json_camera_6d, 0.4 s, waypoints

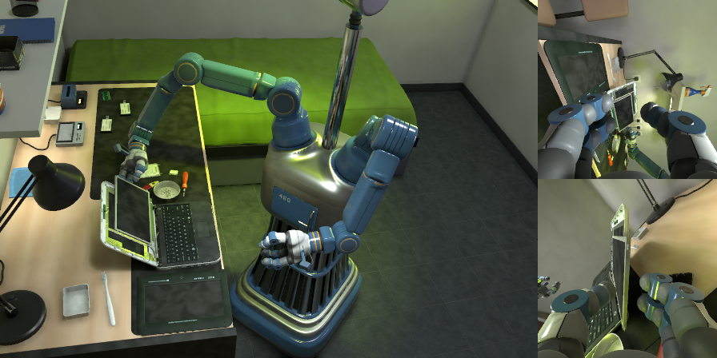R -462 2 1788, 1 78 -63, -73 43 53, 26, tips 0 -25 116, 15 23 117, -15 24 117. L -2 199 1466, -98 17 -3, -11 -74 -67, 30, tips 0 27 116, 15 -26 117, -16 -25 117. Camera 1324, 9 -74 -67
{"right": {"position": [-0.462, 0.002, 1.788], "rotation": [-0.684, -0.456, -0.569, -0.729, 0.434, 0.529], "gripper": 0.026, "thumb": [0.000, -0.025, 0.116], "index": [0.015, 0.023, 0.117], "middle": [-0.015, 0.024, 0.117]}, "left": {"position": [-0.002, 0.199, 1.466], "rotation": [0.136, 0.655, -0.743, -0.112, -0.735, -0.669], "gripper": 0.030, "thumb": [0.000, 0.027, 0.116], "index": [0.015, -0.026, 0.117], "middle": [-0.016, -0.025, 0.117]}}

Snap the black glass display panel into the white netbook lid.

{"right": {"position": [-0.442, -0.017, 1.786], "rotation": [-0.684, -0.456, -0.569, -0.730, 0.433, 0.529], "gripper": 0.026, "thumb": [0.000, -0.025, 0.116], "index": [0.015, 0.024, 0.117], "middle": [-0.015, 0.023, 0.117]}, "left": {"position": [-0.002, 0.199, 1.466], "rotation": [0.136, 0.656, -0.743, -0.112, -0.735, -0.669], "gripper": 0.030, "thumb": [0.000, 0.027, 0.116], "index": [0.015, -0.026, 0.117], "middle": [-0.016, -0.025, 0.117]}}
